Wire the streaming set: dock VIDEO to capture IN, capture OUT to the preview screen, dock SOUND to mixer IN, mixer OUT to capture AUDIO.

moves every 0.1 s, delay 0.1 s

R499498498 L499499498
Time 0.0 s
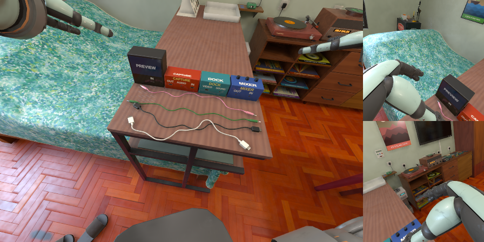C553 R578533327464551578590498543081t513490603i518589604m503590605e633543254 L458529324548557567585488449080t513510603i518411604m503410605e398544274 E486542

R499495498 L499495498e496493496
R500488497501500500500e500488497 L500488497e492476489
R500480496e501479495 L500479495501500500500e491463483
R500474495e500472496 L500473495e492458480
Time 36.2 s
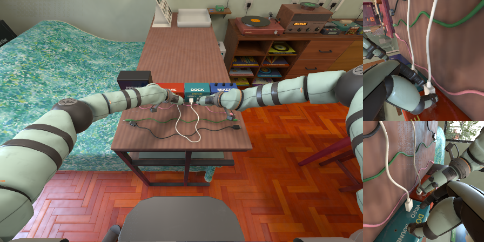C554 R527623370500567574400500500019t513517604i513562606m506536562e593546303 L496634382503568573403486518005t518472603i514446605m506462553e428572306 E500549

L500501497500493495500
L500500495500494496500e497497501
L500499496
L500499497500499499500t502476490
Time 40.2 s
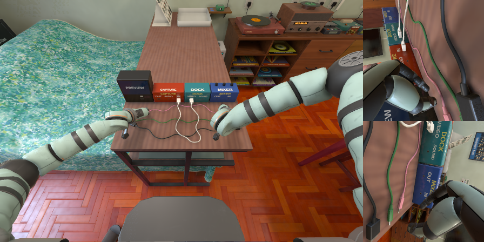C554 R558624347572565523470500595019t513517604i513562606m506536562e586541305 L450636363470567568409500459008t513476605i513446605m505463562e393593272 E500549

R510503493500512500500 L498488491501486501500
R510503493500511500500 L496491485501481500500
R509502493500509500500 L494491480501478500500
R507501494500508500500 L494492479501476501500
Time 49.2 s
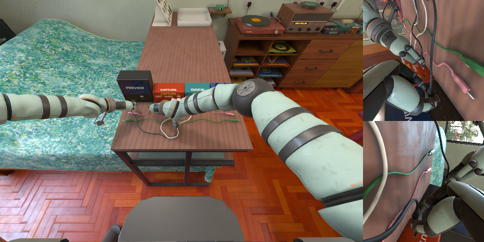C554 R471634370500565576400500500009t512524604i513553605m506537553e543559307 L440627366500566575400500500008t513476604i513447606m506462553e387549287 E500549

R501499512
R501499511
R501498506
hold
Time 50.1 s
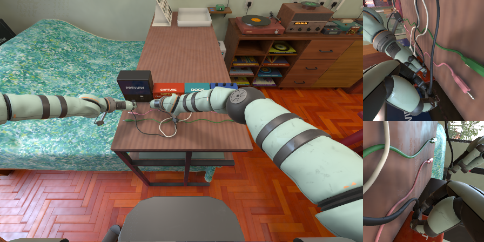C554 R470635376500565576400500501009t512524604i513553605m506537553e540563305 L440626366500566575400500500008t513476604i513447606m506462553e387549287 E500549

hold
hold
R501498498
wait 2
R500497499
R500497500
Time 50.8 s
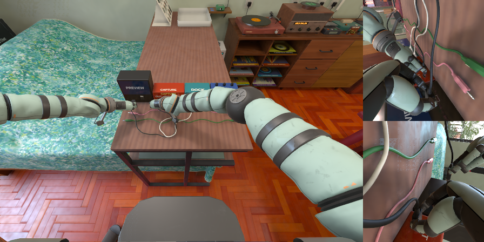C554 R470635376501566576400500501009t512524604i513553605m506537553e540563305 L440627366500566575400500500008t513476604i513447606m506462553e387549287 E500549

R501497501
R501498501
R501498501
R501498502
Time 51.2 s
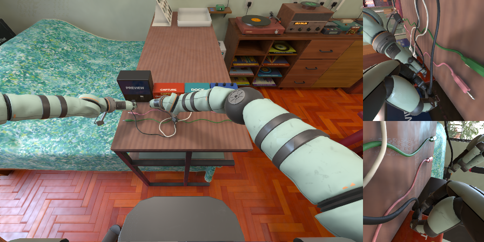C554 R470635377501566575400500501009t512524604i513553605m506537553e539563305 L440627366500566575400500500008t513476604i513447606m506462553e387549287 E500549

R502498503500498499500
R503498503500496498500
R503498502500497498500t500509498i501491497
Rt500511498i502490497
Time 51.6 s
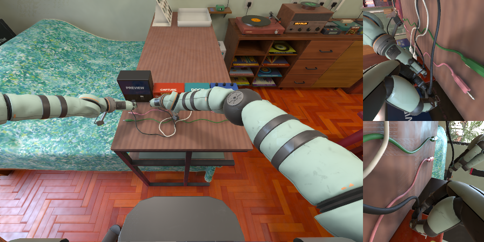C554 R470635378499566575400502497009t513524604i513552605m506537553e539564305 L440626366500566576400500500008t513476604i513447606m506462553e387549287 E500549

Rt500513497i502489496
Rt500515496i502487496
R502498502501500500500t501519494i503483494
R502498504501498499500t502526490i504477490
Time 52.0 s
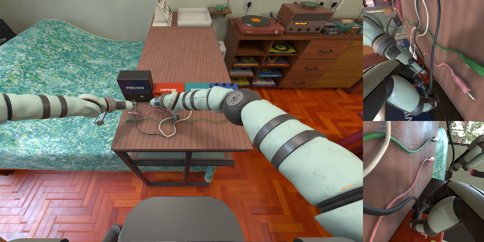C554 R470635378499566575400502497008t513524605i513552605m506537553e538564305 L440626366500566576400500500008t513476604i513447606m506462553e387549287 E500549

R502498506500495497500i504476489
R503498507500494496500t501527489
R503498508501495496500
R503499509501495497500
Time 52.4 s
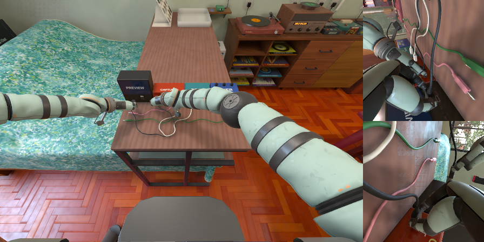C554 R470635381497566575401507490007t515525604i513552605m506537553e537565305 L440626367500565576400500500008t513476604i513447606m506462553e387549288 E500549

R504498509501495497500
R505499508500497497500 Lt499492498
hold
R504500507501500500500
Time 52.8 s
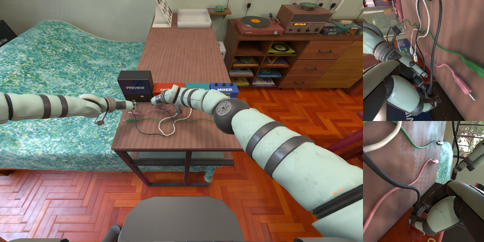C554 R470635383495566575402511484006t518527604i513553605m506537553e533569303 L440626367500565576400500500008t513475604i513447606m506462553e388549289 E500549

hold
hold
R503499502501505503500
R501499497501509506500
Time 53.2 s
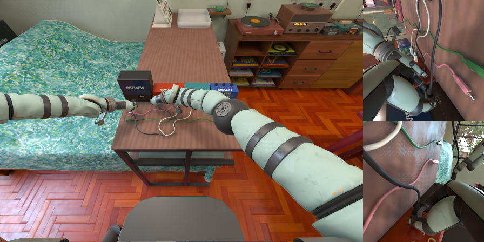C554 R470635383495566575402510484006t518527604i513553605m506537553e532569303 L440626367500565576400500500008t512475604i513447606m506462553e388549289 E500549

R500500495501510506500
R500499493500508505500t501525490 Lt502493498
R500498494500504503500
hold
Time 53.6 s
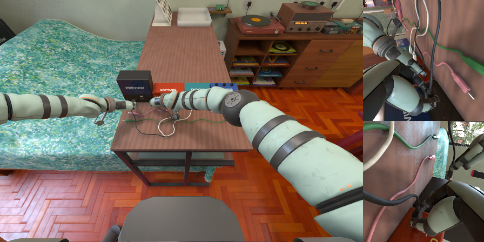C554 R470635379499566575400503497007t514526604i513553605m506537553e537564304 L440627366500566575400500500008t512475604i513447606m506462553e387549287 E500549

hold
R501498496500500501500
Rt505526489
hold
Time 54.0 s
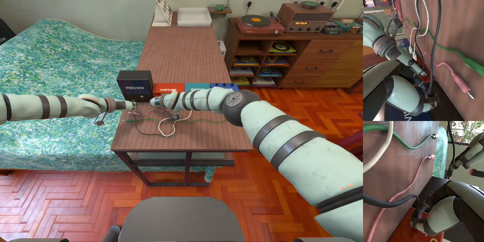C554 R470635379499565576400502497007t514526604i513553605m506537553e538564304 L440627366500566575400500500008t513476604i513447606m506462553e387549286 E500549

Rt504520493i504481493
R500498497t501507498i501493498
R501498498t499500500i499500500
Rt499499500i498501500
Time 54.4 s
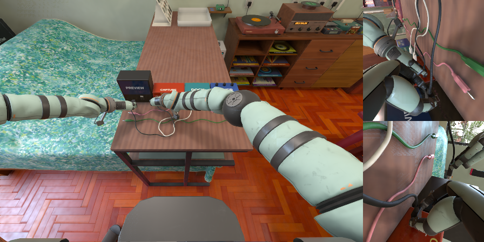C554 R470635379499565576400502497008t515525604i515553606m506537553e538565304 L440626366500566575400500500008t513476604i513447606m506462553e387549286 E500549

Rt499498500i499502500
Rt500498500i500502500
R501497498t500495499i500505499m500500501
R501491496t500494500i500506500m500499505
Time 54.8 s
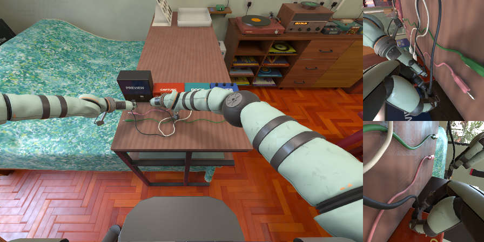C554 R470635379499565576400502497012t514522605i513556606m506537553e538565304 L440626366500566576400500500008t513476604i513447606m506462553e387549287 E500549

R502485494t499495500 L502499499
R505482491m499500505 L506502499
R509481488500501500500t499499500m499500505e510472507 L510507499
R515483485500502501500e515472507 L514511500
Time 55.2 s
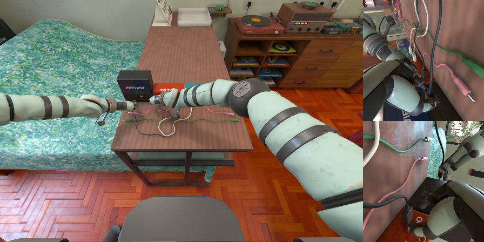C554 R471629377499565576400502498020t513517604i513561606m505537558e541558307 L442628366500566575400500500008t513476604i513447606m506462553e388550287 E500549

R517486482m500500502e520477505 L516512500
R516488484500501501500m500500502 L514510500
R513491488500502501500 L511508499
R507495493 L506504499
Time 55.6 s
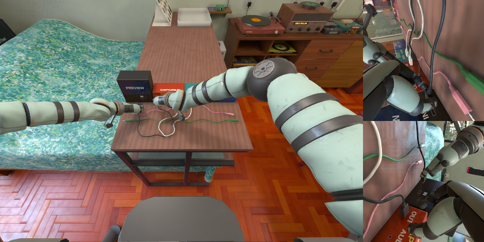C554 R478624370500565576400500500020t513517604i513562606m505536562e549547309 L447633367500566575400500500008t513476604i513447606m506462553e389558288 E500549

hold
R501499499
hold
hold
